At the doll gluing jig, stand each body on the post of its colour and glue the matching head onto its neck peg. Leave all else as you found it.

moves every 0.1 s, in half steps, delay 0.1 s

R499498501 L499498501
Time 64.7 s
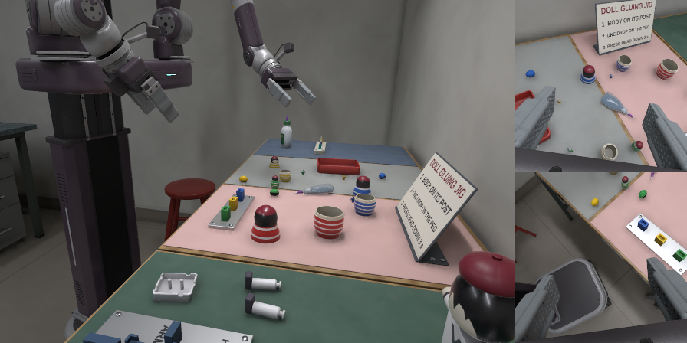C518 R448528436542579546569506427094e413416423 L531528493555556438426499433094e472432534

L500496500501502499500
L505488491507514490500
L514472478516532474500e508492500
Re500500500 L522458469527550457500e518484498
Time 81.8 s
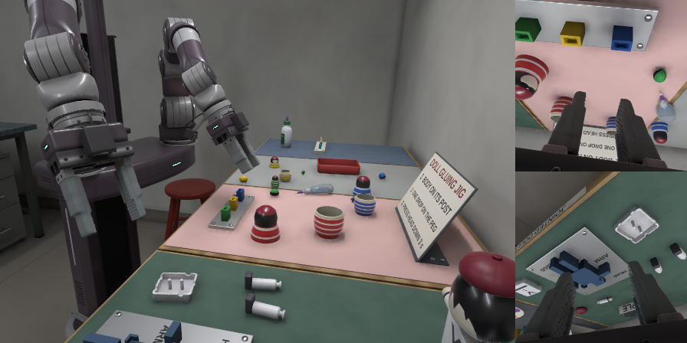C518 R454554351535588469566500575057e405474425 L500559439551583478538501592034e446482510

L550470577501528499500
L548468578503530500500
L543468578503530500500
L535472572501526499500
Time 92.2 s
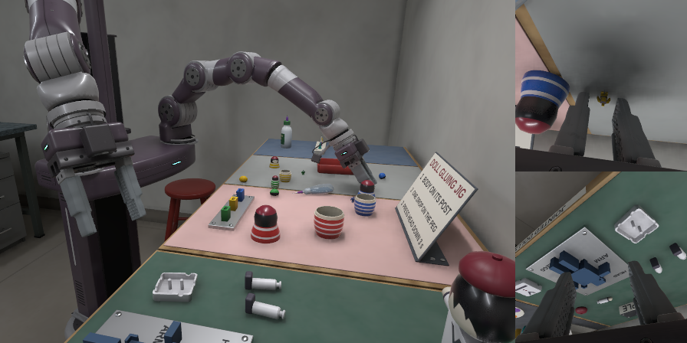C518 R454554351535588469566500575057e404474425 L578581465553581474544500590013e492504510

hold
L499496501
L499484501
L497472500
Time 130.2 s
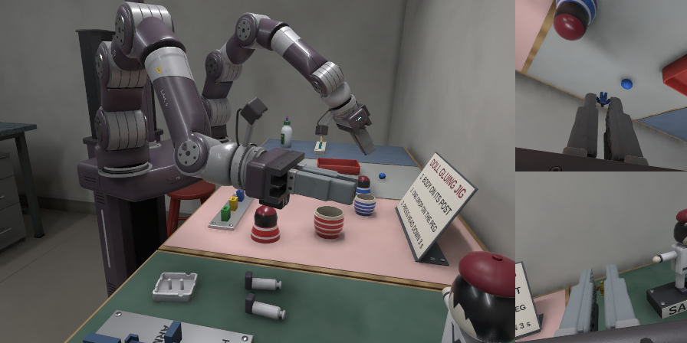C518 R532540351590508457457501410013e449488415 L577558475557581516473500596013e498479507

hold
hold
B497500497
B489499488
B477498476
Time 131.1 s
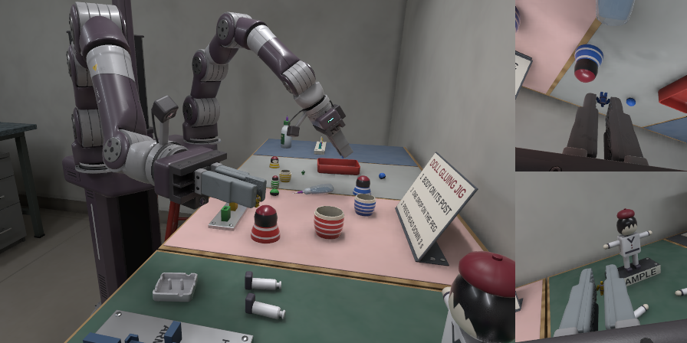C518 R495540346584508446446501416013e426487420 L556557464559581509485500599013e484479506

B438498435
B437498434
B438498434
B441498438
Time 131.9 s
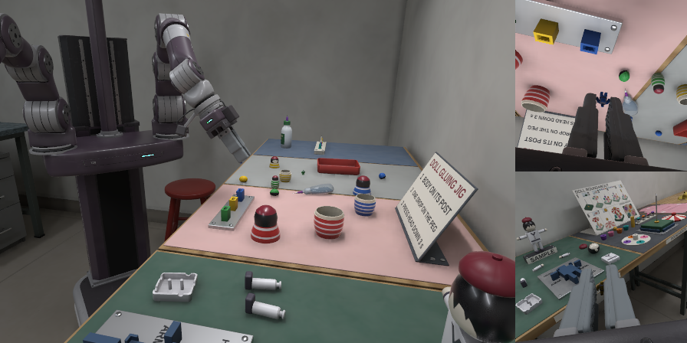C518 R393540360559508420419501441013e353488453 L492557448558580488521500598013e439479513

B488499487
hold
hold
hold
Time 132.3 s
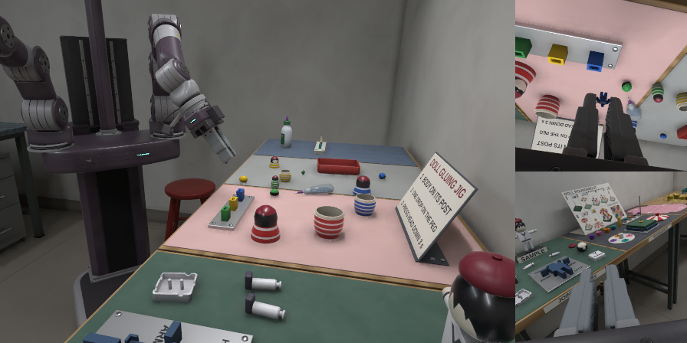C518 R384540363556508418417500444013e345488460 L486558448557581486524500597013e433479515

hold
hold
hold
hold
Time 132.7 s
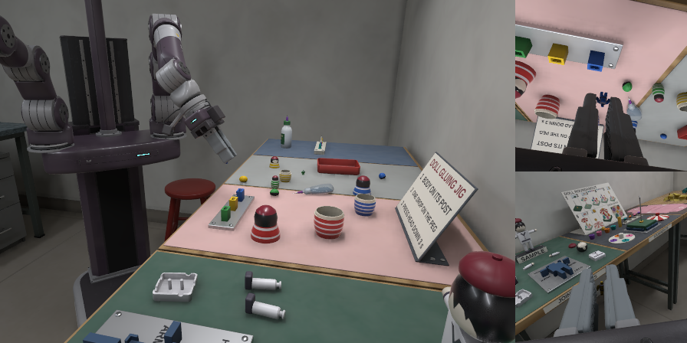C518 R384540363556508418417500444013e345488460 L486557448557581485524500597013e433479515

hold
hold
R503498503
R516498506500498500500 L503502500
R535500509500494500500 L507508498
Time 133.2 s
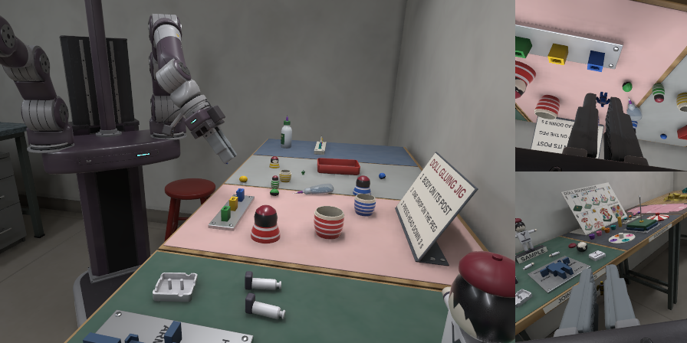C518 R384540363556508418417500444013e345488460 L486558448557581486524500597013e433479515

R555502514500490500500 L510512495
R569504516500488500500 L511514494
R583504521500486500500 L512518495
R593506525500484500500 L514520494
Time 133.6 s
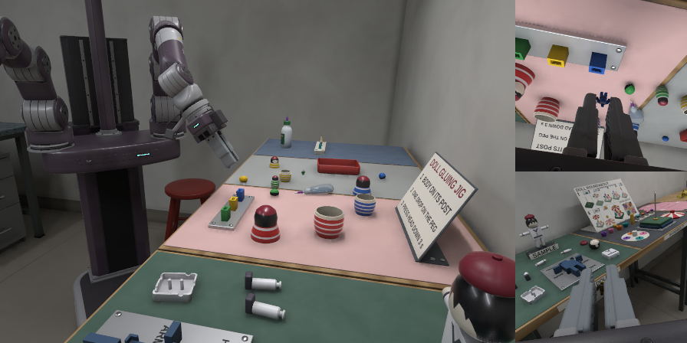C518 R395542365561509421421501439013e349489459 L488560446557581486524500597013e435481513

R598508526500484500500 L515518492
R598506523499484499500 L515518492
R596508527500484500500 L511516494
R595508532499484501500 L510512495
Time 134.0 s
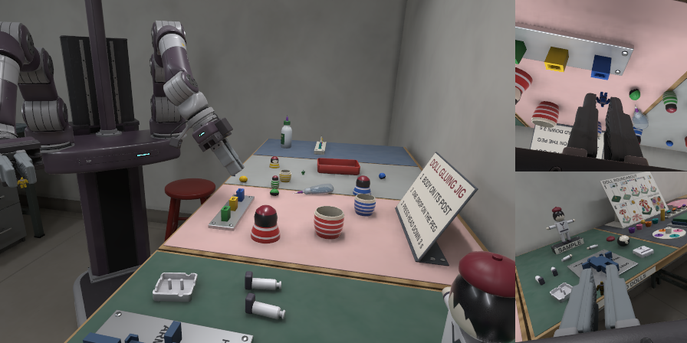C518 R417543369570508429429501430013e358492459 L491565444557581486524500597013e437485510

R591508539499484501500 L508510497
R589512545500484500500 L505508497
R588514549499484499500 L504504498
R586514550499484499500 L503502500
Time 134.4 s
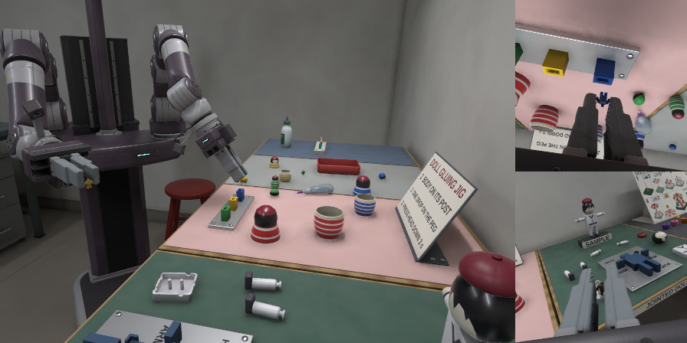C518 R437546377578509438438500422013e367496459 L493568443557581486524500597013e438487508

R585514549500484500500
R583514548500484500500
R573512544500486500500
R562510536500488500500
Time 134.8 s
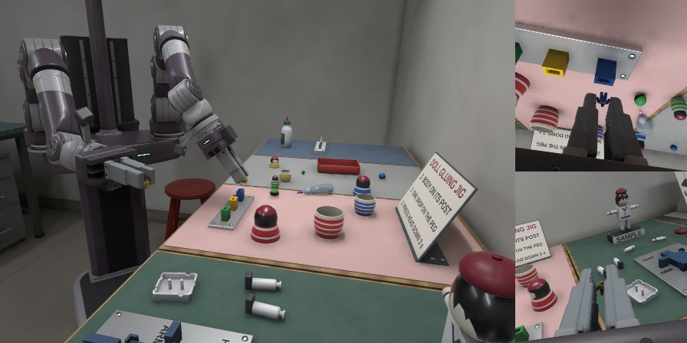C518 R457550387585508447447500415013e376501461 L493568443557581486524500597013e438487508

R544506526500492500500
R529504518500494500500
R515500511
hold
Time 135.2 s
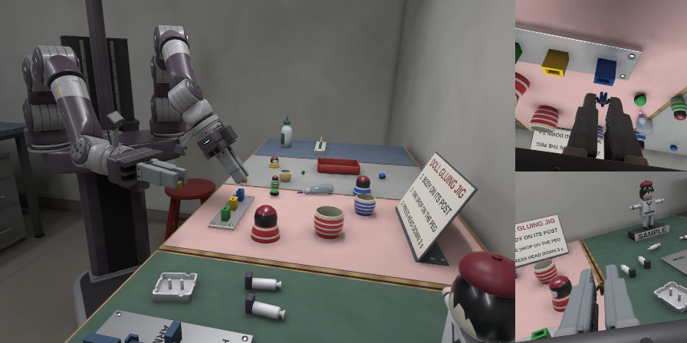C518 R467552393588509453453500412013e381504462 L493568443557581486524500597013e438487508

hold
hold
hold
L499506501
L500512500500500503500
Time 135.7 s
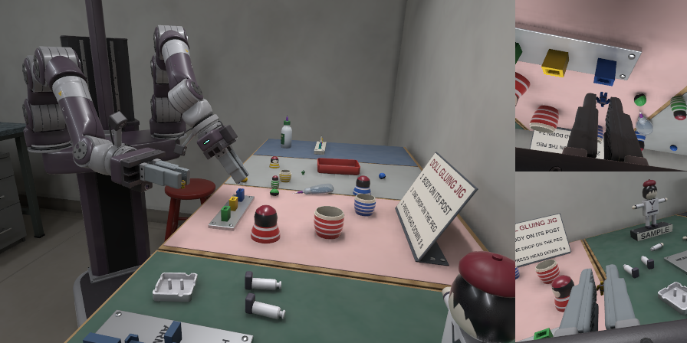C518 R468552393588509454453500412013e381504462 L493568443557581486524500597013e438487508

L500512500
L500510500
L500508500
L503506500
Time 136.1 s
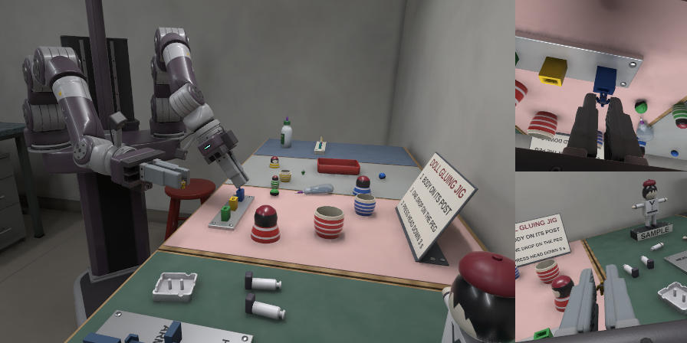C518 R468552393588509454453500412013e381504462 L493572442556581486524500597013e439489507

L504504501
L504502501
L501502501
L499502501
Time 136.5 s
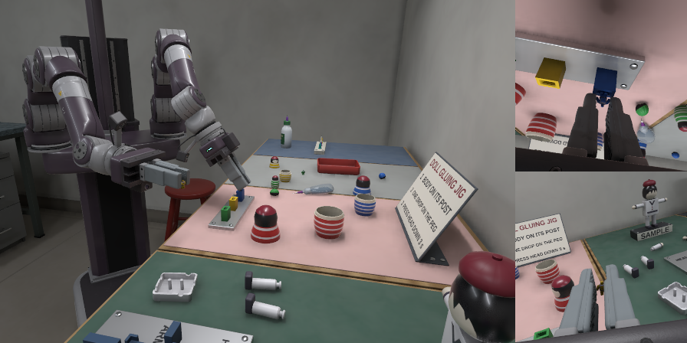C518 R468552393588509454453500412013e381504462 L494573442556582486524500597013e440490506

hold
L496500502
hold
hold
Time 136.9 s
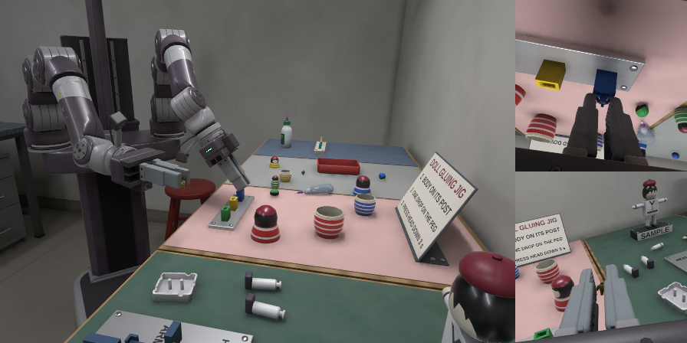C518 R468552393588509454453500412013e381504462 L494573442556581486524500597013e440490506

hold
L499500501500500500512
hold
hold
hold
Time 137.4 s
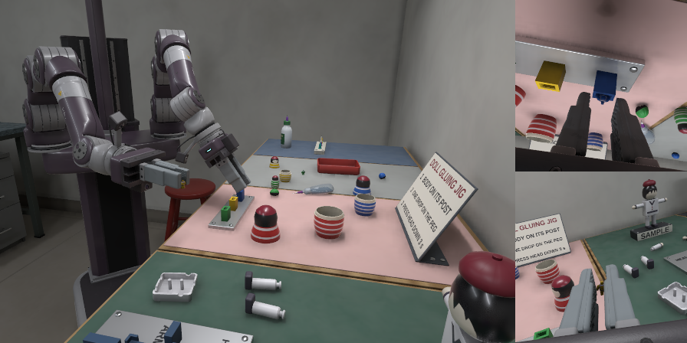C518 R468552393588509454453500412013e381504462 L494573442556581486524500597025e440490506

hold
hold
L497486503
R499498504 L496472504
R505502515500496500500 L499458510500504503500
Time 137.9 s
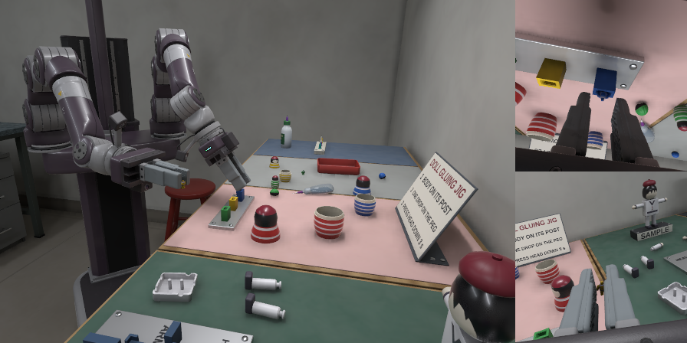C518 R468552393588509454453500412013e381504462 L494572442556581486524500597025e439490506

R513506528500494500500 L508450518502508504500
R519508541500492500500 L530456532503516508500
R524510551500488500500 L549468544505524515500
R533514565500486500500 L558480555507530517500
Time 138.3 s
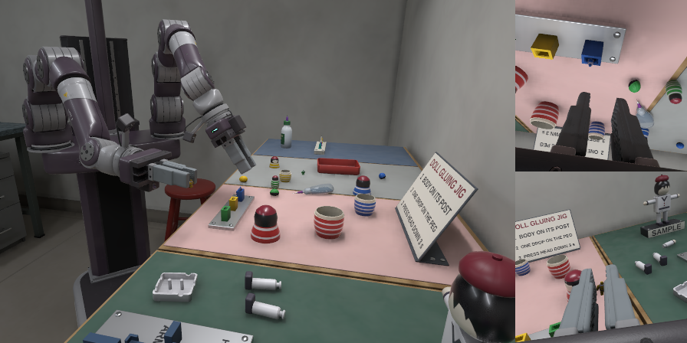C518 R471554400590509458458500409013e383504463 L498563447550585482533500594025e441483513

R537518573500484500500 L560492559506532514500
R538520577500482500500 L559496563506532511500
R537522576500482500500 L559500566507532507500
R534522568499484499500 L558502570506534505500
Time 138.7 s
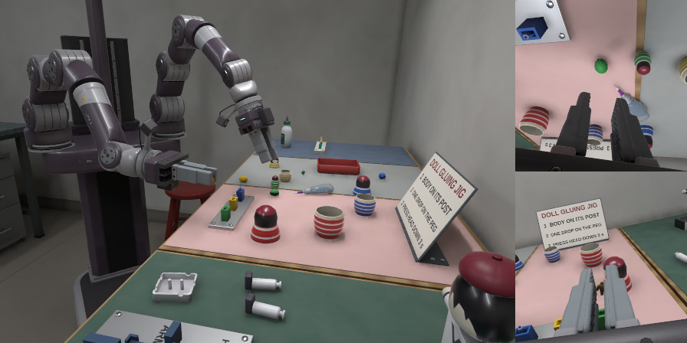C518 R480558416595509469469500405013e387506467 L511561460536590476555501584025e449479522

R527524557500488500500 L557500575503536503500
R518526540 L552498576500536497500
R511526526500498500500 L550498577498534493500
R507520517 L545498575495534493500
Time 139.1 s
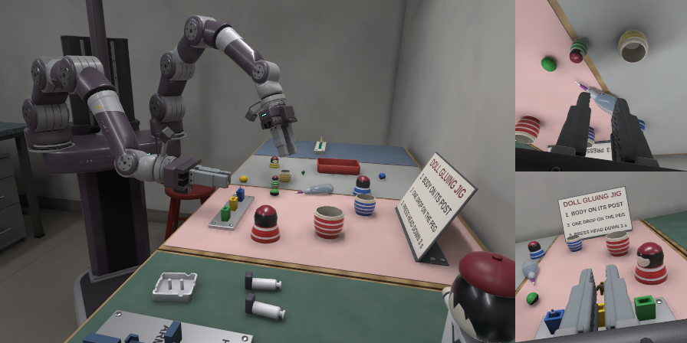C518 R486564427597509476476500403013e391509470 L524562477527591468575501566025e457478531

R502512510 L541500574491534492500
R499506504 L537512573488532489500
L531528571488530489500
L523538558488524492500
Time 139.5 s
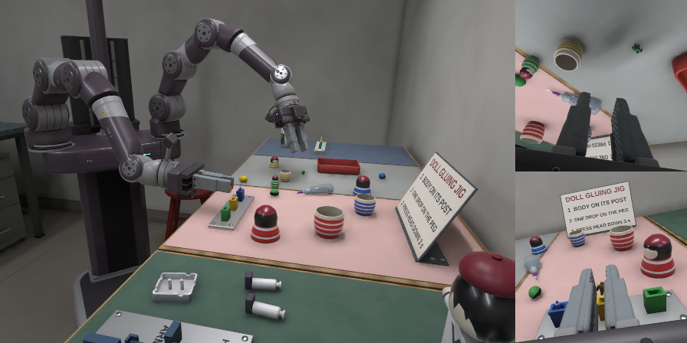C518 R487567428597509476476500403013e393512471 L533564493523586454589501546025e463479542

L517542544490520493500
L510536533493516496500
L506526524496510496500
L501512511
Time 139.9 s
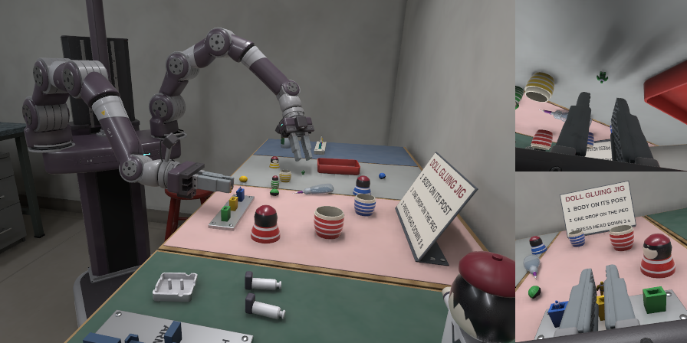C518 R487567428597509476476500403013e393512471 L537573502518581445594501533025e470485548

hold
L497498500500500500500
hold
hold
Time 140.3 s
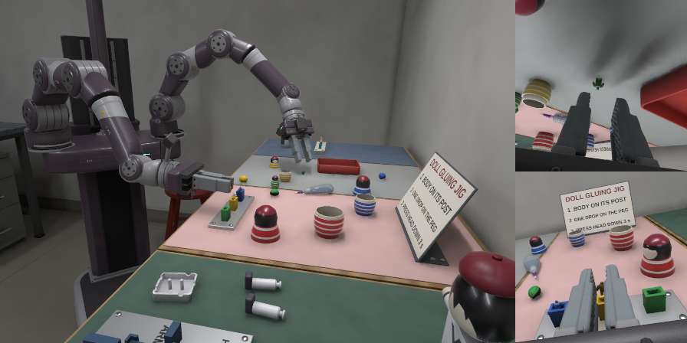C518 R487567428597509476476500403013e393512471 L537574503519581444595500532025e471486549

hold
hold
R496496499 L494496500
hold
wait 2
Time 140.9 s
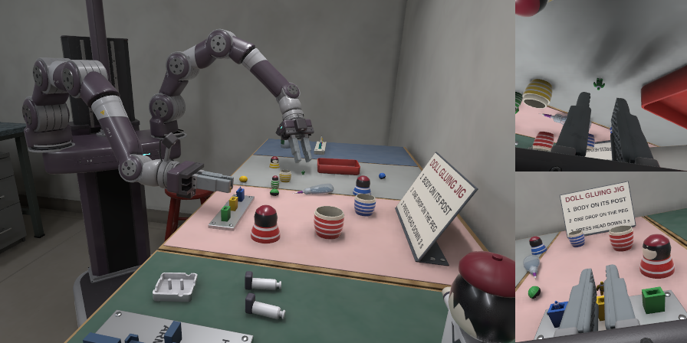C518 R486567428597509476476500403013e392511471 L537574503519581444595501532025e471486549

R503504500 L494498500500492500500
R507508501 L490500499500484500500
R507508501 L493508493500482500500
R506506500499498499500 L497516489500484500497
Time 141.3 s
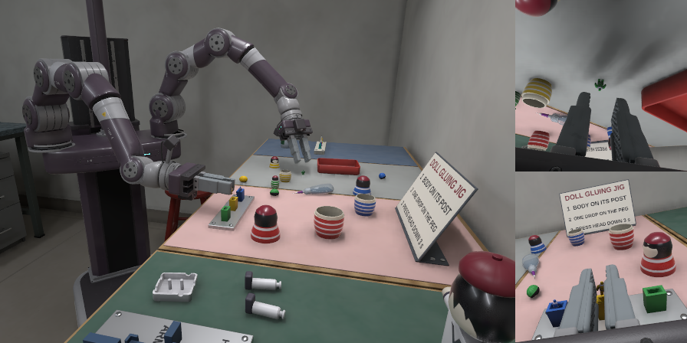C518 R487568428597509476476500403013e393513471 L536574503522581446593501538025e470485548

R503506500 L499520486500490500496
R500504500 L502520489
R497504500 L502516491
R496504502 L501510493
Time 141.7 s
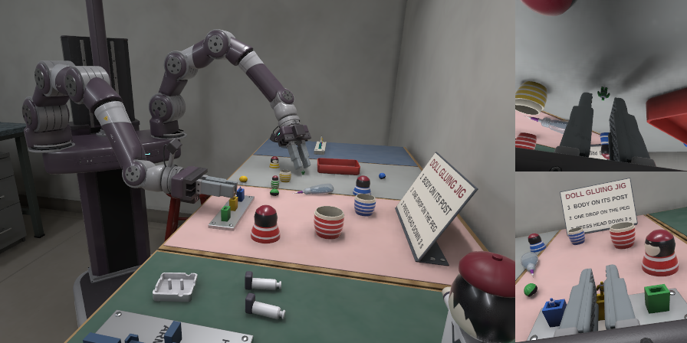C518 R489570428597509477477499403013e394515470 L537578500526581448589501545021e470487546

R496502502 L500506494
R499502501
R499502501
R497500500
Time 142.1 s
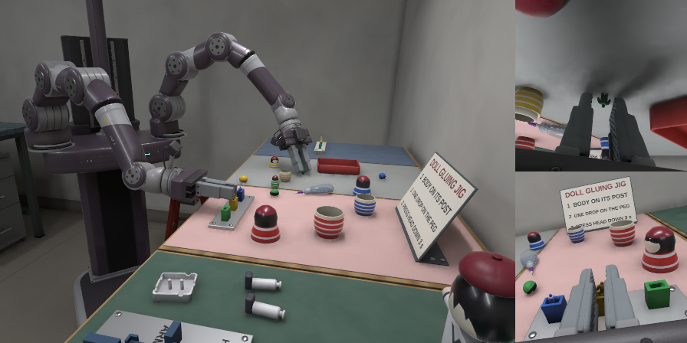C518 R489571428597509477477499403013e394516470 L537581499526581448589501545021e471488545

hold
L499498499
hold
hold
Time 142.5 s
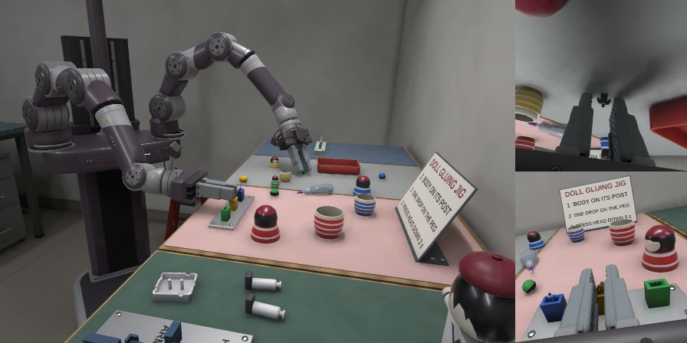C518 R489571428597509477477499403013e394516470 L537581499526581448589501545021e471488545

R499498501500500500512 L499498499
L500500497
hold
R497498500
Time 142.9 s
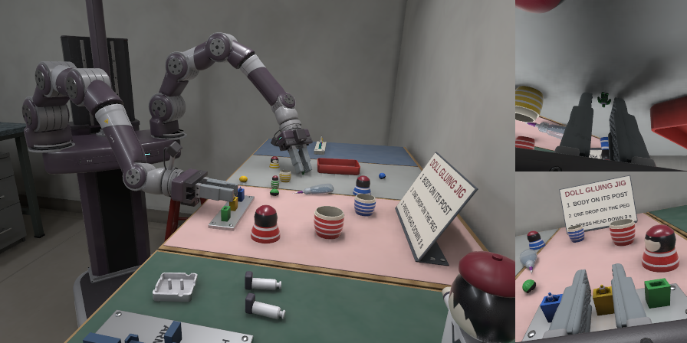C518 R489571428597509477477499403025e394516470 L537581498526581448589501545021e472489545

L497498500500500500497
hold
L500498500499500499497
hold
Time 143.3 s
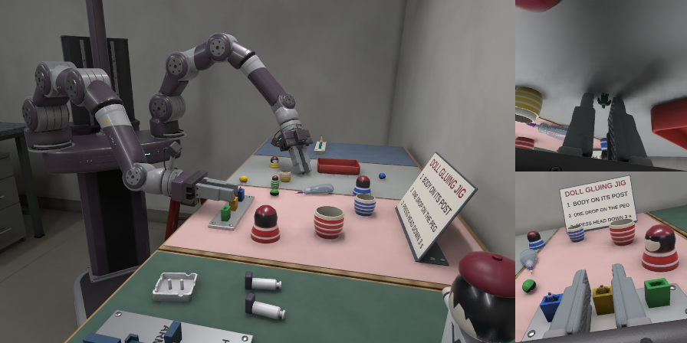C518 R489572428597509477477499403025e394516470 L537581498526581448589501545018e472489545

L497496500500500500497
hold
hold
hold
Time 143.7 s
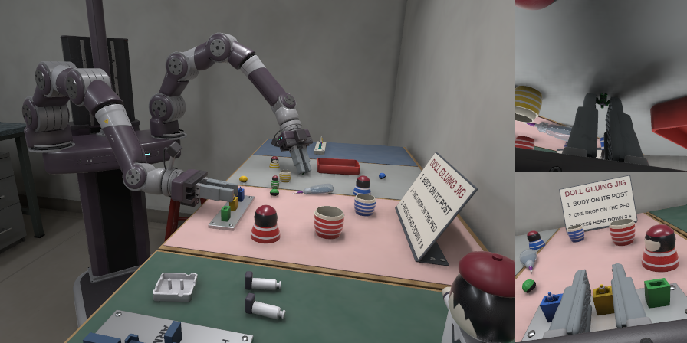C518 R489572428597509477477499403025e394516470 L538581498526581447589501545014e472489545

R496488502 L497486500
R493478502 L496472499501498499500
R486464504 L493458493504494501500
R479458503503502500500 L488446484507490504500
R481472491504506504500 L481436470510484507500
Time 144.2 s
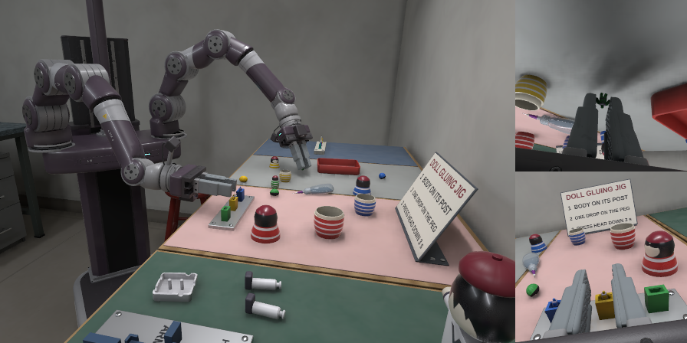C518 R487567428597509477477499403025e393512471 L537576497527582449588500547014e469486544

R483488477507512507500 L474434460513476509500
R481496467510518509500 L470450452513472512500
R477498463513520512500 L467468449512470511500
R472498459516524515500 L464484447510468509500
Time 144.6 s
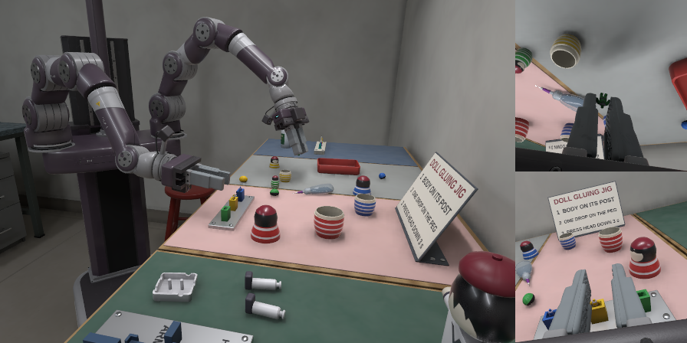C518 R483564424594515469469503405025e390506472 L532564489529588462579501561014e462478539

R467496459518526516500 L463492445506468508500
R461496465521526516500 L463496443502466504500
R459500471522526514500 L461496441497466500500
R456500477525526514500 L460496443496468496500
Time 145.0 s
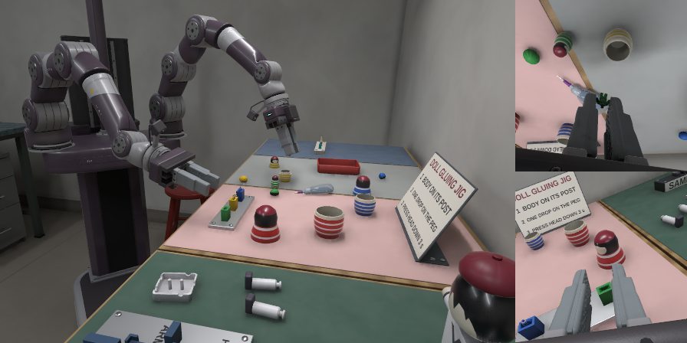C518 R477564415585530456451512414025e387500473 L525562477532591475562500578014e458478530

R455500484525524514500 L461494444494468492500
R454500491526524513500 L463494445492468488500
R453502496528524511500 L465494450492470485500
R453500504528522511500 L469494456492474485500
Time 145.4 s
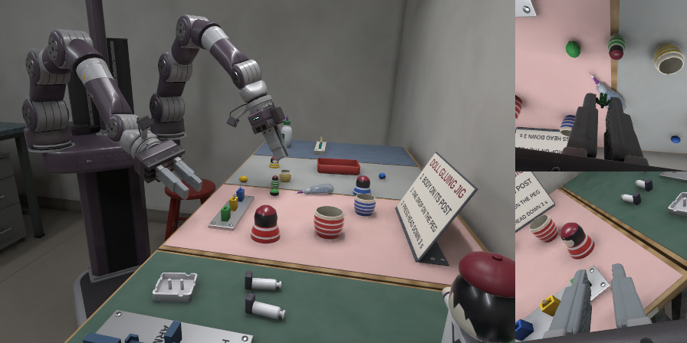C518 R467564412572547449434521428025e384493475 L517561464543588481541500591014e452479523

R455500511529520513500 L476494467494480486500
R457500518530518511500 L480496477495486490500
R456498525532516510500 L486496482497490492500
R458496529532516510500 L494498492498494496500
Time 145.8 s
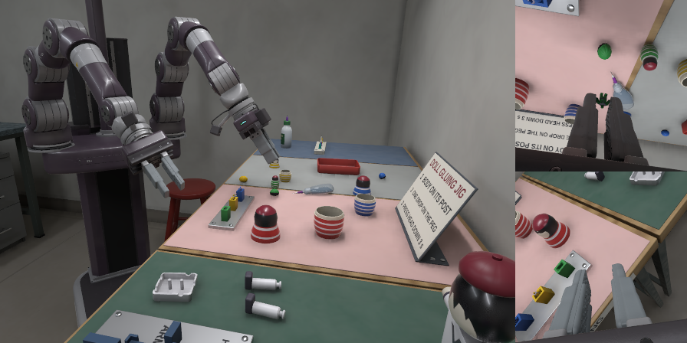C518 R457565414559564451422529445025e380487478 L512560456555582485527500596014e447481517

R458496535533516508500 L497498500
R460494542533514508500
R464492546533512505500
R470490546530510505500
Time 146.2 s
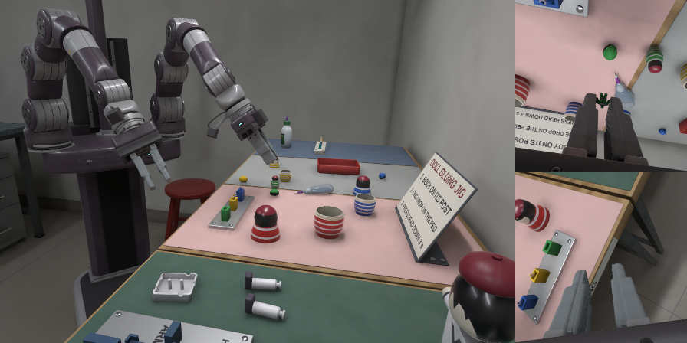C518 R448564422550578462415536463025e375481481 L511560455557581486524500597014e446482516

R477490541526508504500
R482490535521506503500
R485490532519504503500
R486490531517504502500
